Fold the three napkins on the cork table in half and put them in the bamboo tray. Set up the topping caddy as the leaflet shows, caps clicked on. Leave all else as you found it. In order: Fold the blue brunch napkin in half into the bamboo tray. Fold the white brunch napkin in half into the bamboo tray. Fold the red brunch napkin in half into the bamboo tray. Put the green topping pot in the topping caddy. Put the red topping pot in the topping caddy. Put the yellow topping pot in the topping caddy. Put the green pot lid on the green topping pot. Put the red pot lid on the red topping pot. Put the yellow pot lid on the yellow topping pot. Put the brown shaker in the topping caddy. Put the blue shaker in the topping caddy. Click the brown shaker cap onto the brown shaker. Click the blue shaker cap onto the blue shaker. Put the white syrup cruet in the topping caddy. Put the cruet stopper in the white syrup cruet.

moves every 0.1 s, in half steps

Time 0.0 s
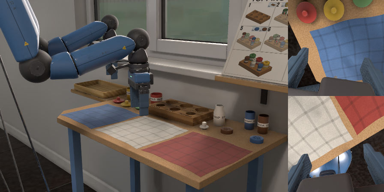C515 R495585524500600500529500404094e421542498 L463577627500600500529500404094e391541602

hold
B500500504
B500500516
B500500532
B500500546
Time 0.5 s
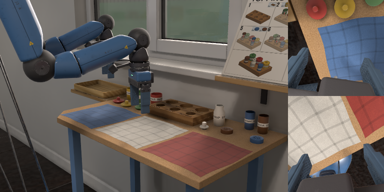C515 R495585533500600500536500407094e422542501 L456576634500600500536500407094e388541603

B500499556
B500499564
B500499568
B500500568
B500500565
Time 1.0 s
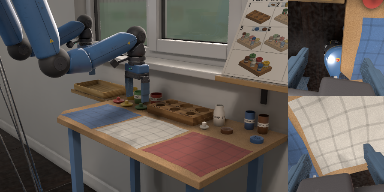C515 R492585566500600500558500419094e429542516 L429577654500600500558500419094e371541607

B500500558
B500499547
B500499534
B500500519
hold
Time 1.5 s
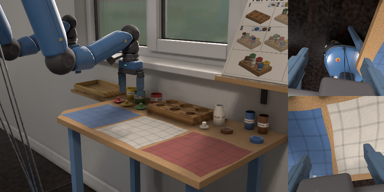C515 R486585583500600500569500427094e431542527 L412577662500600500569500427094e359541607

hold
R497504500500494500500 L502504494500506500500 B500500500
R494508500500486500496 L508510488500514500496
R492512501500478500500 L513518479500522500500
R490514502500472500493 L515522474500528500493
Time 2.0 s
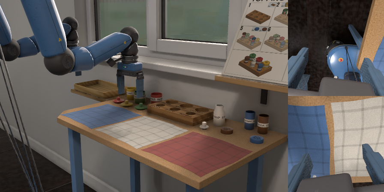C515 R485588583500600500577500437087e431542526 L414580659500600500559500419090e359542606

R489518504500470500500 L517522472500532500500
R487518502500470500497 L518522471500532500497
R487518502500468500500 L518524471500530500500
R489518501500468500497 L517524472500530500497
R489518501500470500500 L517524472500532500500
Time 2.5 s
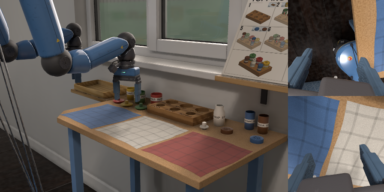C515 R482593584500600500593500463081e429543525 L419586651499600500532500405081e358542602

R487516502500470500497 L518524471500532497497
R489516504500470500500 L518524471498532499500
R487518502500470500497 L518522473500530500497
R489518501500468500500 L518522473500530500500
R490518502500468500497 L518524471500532500497
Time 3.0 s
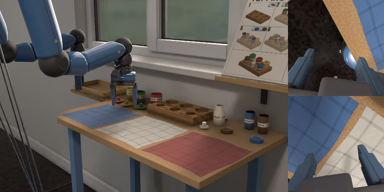C515 R479597584500600500599500489075e427543524 L423592644500600500504500400075e358543599

R489518504500470500500 L518524471500532500500
R487518502500470500497 L517524472500530500497
R489516501502470501500 L517522472498530499500
R489516501502470501497 L518524471500532497497
R489518504501470498500 L517524472501532498500
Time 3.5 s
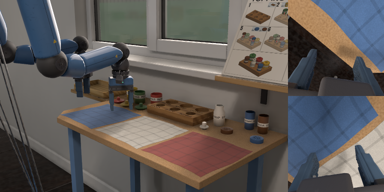C515 R476602585500600500598500519066e425544523 L428599636500600500474500403066e358543597

R487518502500470500497 L517524472500530500497
R489518501500468500500 L519522472500530500500
R490518502500468500497 L518522471500532500497
R487518502500470500500 L518522471500532500500
R487516502500470500500 L518524473500530500500
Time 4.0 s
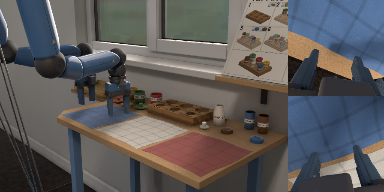C515 R472608586500600500587500550060e424544522 L434607627500600500443500418060e360543596

R490516502500470500500 L518524473498530499500
R490516502500472500496 L515520474498530499496
R490514502500476500500 L513516479500524500500
R493508502500484500500 L509512484500516500500
R497504500500492500500 L505506491501508498500
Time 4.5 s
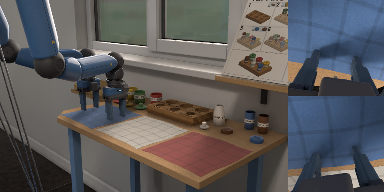C515 R470612586500600500574500567056e423544522 L438612621500600500427500432056e363542595

hold
hold
hold
R500502500 L500504500
R500508500 L500508500
R500512500 L500510500
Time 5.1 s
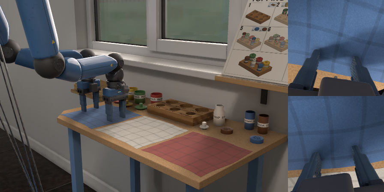C515 R470613586500600500574500568056e423544522 L438613621500600500427501432056e363542595

R500512500 L500512500
R500510500 L500512500
hold
R500508500
L500508500
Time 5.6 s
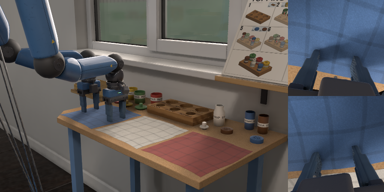C515 R470614586500600500574500568056e424544523 L438614621500600500427500432056e364542596

L500506500
hold
R500506500
L500504500
hold
hold
L500506500
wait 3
R500506500500500500490 L500506500500500500490
R500506500500500500490 L500506500500500500490
R500508500500500500490 L500504500500500500490
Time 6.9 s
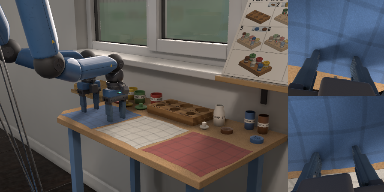C515 R470613586500600500574500568052e424544522 L438614621500600500427500432056e363542596

hold
R500506500
L500506500500500500503
R500506500502500501493 L500506500498500499493
L500506500498500499490
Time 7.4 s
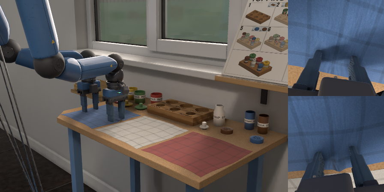C515 R470613586500600500574500568046e424544522 L438614621500600500426500432049e363542596

L500504500500500500490
hold
R502508501 L500506500500500500503
hold
R500506500500500500492 L500506500500500500493
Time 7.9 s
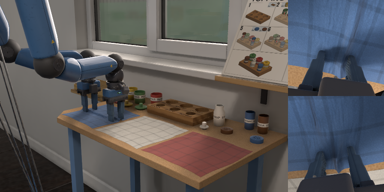C515 R470613586500600500574500568033e424544522 L438614621500600500426500432039e363542595

hold
L500506500500500500490
R500508500 L500508500500500500490
hold
L499506502
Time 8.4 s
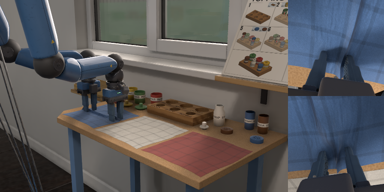C515 R470613586500600500574500568032e424544522 L438614621500600500426500432032e363542596

R502506501500500500493 L500506503500500500493
hold
R500508500
R500508500500500500504 L500506500500500500490
hold
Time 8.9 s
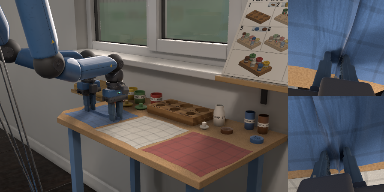C515 R470613586500600500574500568026e423544522 L438614621500600500426500432019e363542595

L502506501500500500509
R502506501
hold
R502508501
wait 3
R502506501500500500491 L498508499500500500490
L497508500500500500490
R502508501 L497506500500500500490
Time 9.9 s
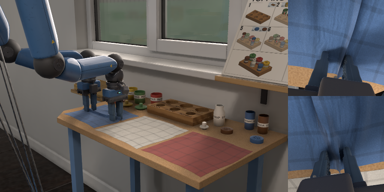C515 R470613586500600500574500568026e424544522 L438614621500600500426500432028e363542595

hold
R500506500500500500490
R500506500500500500503 L502506501500500500503
R502508501 L502508501500500500493
hold
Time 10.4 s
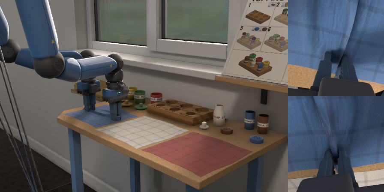C515 R470613586500600500574500568012e424544522 L437614621500600500426500432018e363542595

L502506501
R500508500500500500497 L502506501500500500504
hold
hold
hold
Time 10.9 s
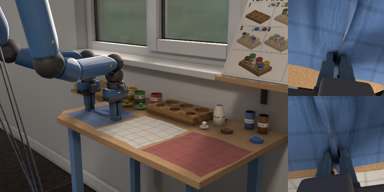C515 R470613586500600500574500568015e424544522 L437614621500600500426500432012e363542595

R500508500502500501497
hold
R503506500500500500500
R503508500500500500493 L502506501500500500495
R502508501500500500494
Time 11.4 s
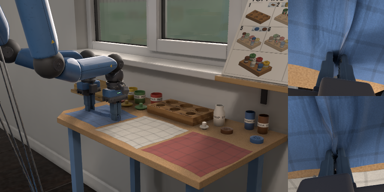C515 R470613586500600500574500568008e423544522 L437614621500600500426500432012e363542595

L502506501500500500495
hold
hold
hold
hold
hold
hold
hold
hold
hold
hold
hold
hold
hold
hold
hold
hold
R502510501
hold
R502508501
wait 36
R502504501 L503500505
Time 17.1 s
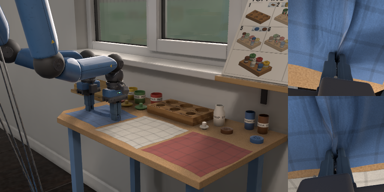C515 R470613586500600500574500568008e424544522 L437614621500600500426500432006e363542595

R502500501 L503494505
R502490501 L503486503498500499495
R500482500 L500480500
R498478499 L497478500
R498478499 L499478502
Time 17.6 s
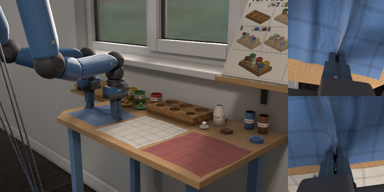C515 R470610586500600500574500568008e423544522 L438610621500600499426500432002e362542595

R498482499 L500484500
R500488500 L500490500
L500494500
hold
L500500500
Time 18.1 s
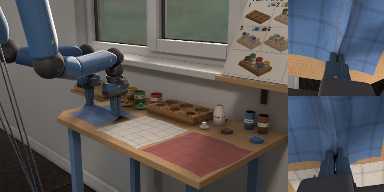C515 R470607586500600500574500568008e423544522 L438607621500600499426500432002e362542595

hold
R500498500 L500498500
R500488500 L500488500
R501474498 L498476499
R500460497 L498464499
R497452497 L498454499
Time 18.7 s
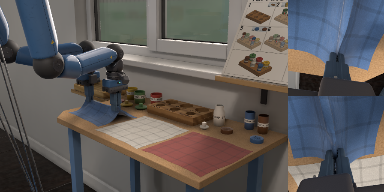C515 R470602586500600500574500568008e423544521 L438602621500600500426500432002e362542595

R498450499 L498450499502498501500
R500454500 L498454499
R500460500 L498462499501500498500
R500466500501498498500 L498468499
R500470500504498495500 L500470500504500495500
